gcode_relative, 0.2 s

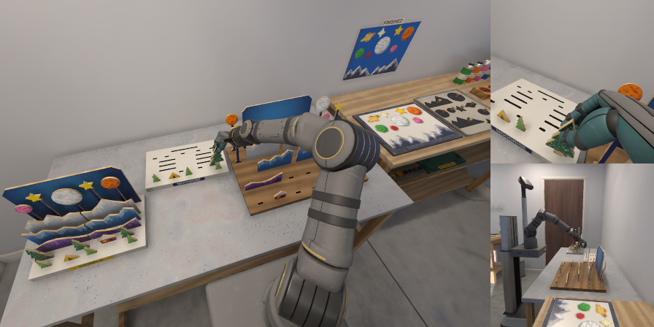R 595 57 169, 2 50 -86, 100 -4 0, 2, tips 12 32 105, 19 46 106, 3 47 105. Base. Head -18 49. Camera 14 134 760, 62 -20 -75, -31 -95 0

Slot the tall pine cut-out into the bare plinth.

G91 G1 X19.6 Y45.3 Z1.8 A0.0 B0.1 C-0.2 S0.0
